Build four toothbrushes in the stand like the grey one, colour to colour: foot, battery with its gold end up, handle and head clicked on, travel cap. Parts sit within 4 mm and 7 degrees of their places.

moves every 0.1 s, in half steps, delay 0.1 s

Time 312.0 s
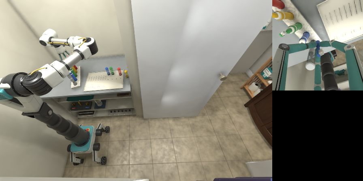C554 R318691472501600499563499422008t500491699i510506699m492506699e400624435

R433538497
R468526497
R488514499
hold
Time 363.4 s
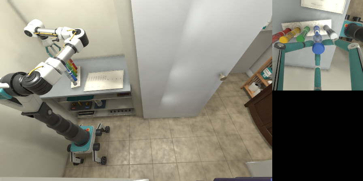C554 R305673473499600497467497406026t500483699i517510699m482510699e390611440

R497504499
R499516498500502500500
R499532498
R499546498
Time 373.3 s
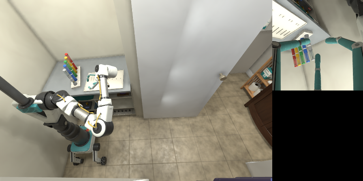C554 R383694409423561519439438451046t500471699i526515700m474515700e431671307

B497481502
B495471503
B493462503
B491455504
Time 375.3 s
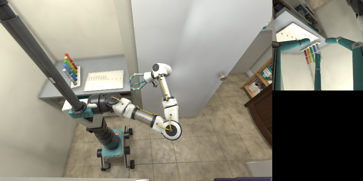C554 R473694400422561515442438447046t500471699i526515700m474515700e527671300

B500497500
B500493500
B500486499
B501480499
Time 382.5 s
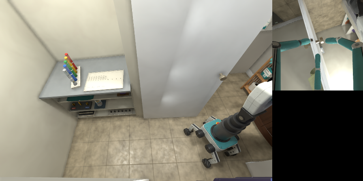C554 R758694435421561492459438433046t500471699i526515700m474515700e838671356

B498465509
B498476506
B499488504
B500495505
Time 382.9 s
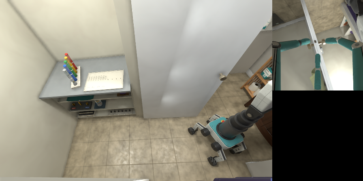C554 R768695440421561491460438433046t500471699i526515700m474515700e848671361

B500493513
B500485525
B500476538
B501468548
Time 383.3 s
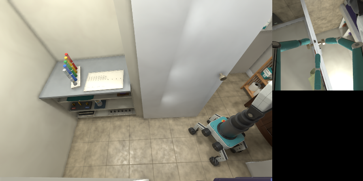C554 R765694443422561487463439430046t500471699i526515700m474515700e853671372

B501462558
B501458566
B501456573
B502454578
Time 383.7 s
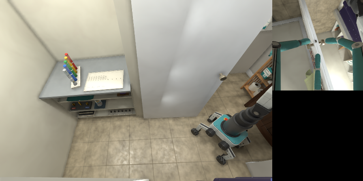C554 R765694459425561473476438425046t500471699i526515700m474515700e862671405

B503453581
B503452581
B503452579
B502454575
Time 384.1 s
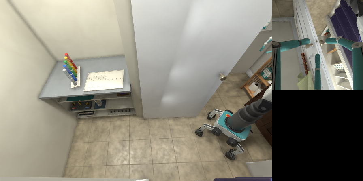C554 R758694475432561458492438422046t500471699i526515700m474515700e864671437

B502458570
B501462563
B501467554
B501474543
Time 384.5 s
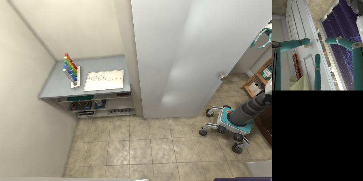C554 R747694491443561444510438422046t500471699i526515700m474515700e858671481

B501481532
B500488520
B499495510
B497502510
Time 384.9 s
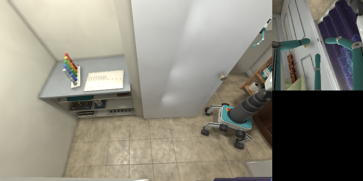C554 R741694496448561440516438423046t500471699i526515700m474515700e854671493

B493506522
B489509538
B485511552
B481514562
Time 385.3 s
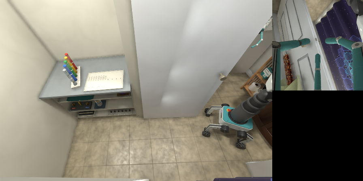C554 R735694490453561436522438425046t500471699i526515700m474515700e846671497

B479515570
B478516574
B478516574
B479515570
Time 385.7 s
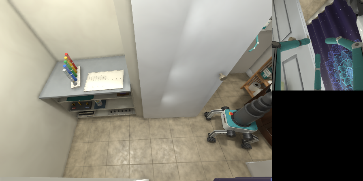C554 R723694476465561429535438430046t500471699i526515700m474515700e833671502

B482513563
B485511553
B489509539
B493506524
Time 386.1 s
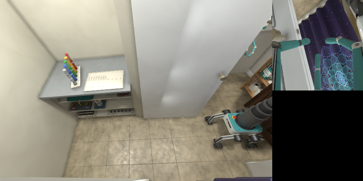C554 R713694458480561423548438438046t500471699i526515700m474515700e815671505

hold
hold
hold
hold
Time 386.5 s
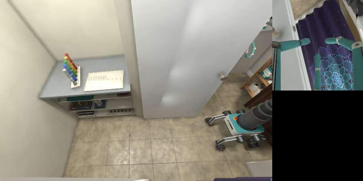C554 R711694456482561423550438440046t500471699i526515700m474515700e813671505

hold
hold
R471502500499502503500t500503501i496498500m504497500
R441508504498504505500t500509501i492495500m509494500
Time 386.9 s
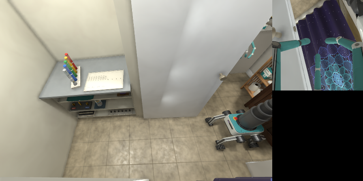C554 R711694456482561423550438440046t500471699i526515700m474515700e813671505

R404516510497508508500t500512500i489494500m511493500
R380522516497512508500t500512500i489494500m510494500
R369526521496514511500t500512496i486492495m515492495
R366530524495516513500t500502500i499499500m502499500
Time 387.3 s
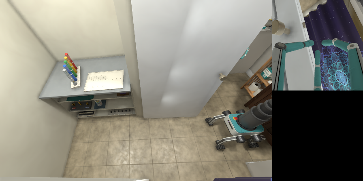C554 R696697458476558422550439439017t500486700i513508700m487507700e801670512

R366534524494518516500t500505499i494497498m506496498
R369538525494520516500t500517494i480488491m520488491
R371540524494520516500t500499501i502501501m498501501
R371540524494520516500
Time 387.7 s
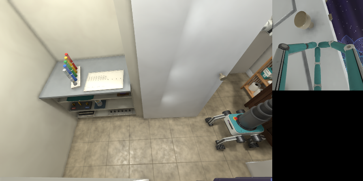C554 R673703463465553423549440437000t500494697i504502696m496502697e788671517

R369542521495518518500i506504503
R369544516494518516500m497502501
R370548507496518515500t500499500
R373548495497516512500
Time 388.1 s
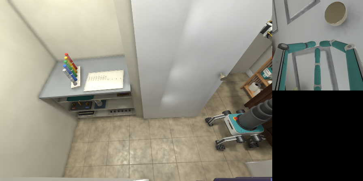C554 R653709466455547424548442435012t500488700i511506699m490506699e777671519

R386546474498512510500
R403540453
R438526438
R467510429501504502500
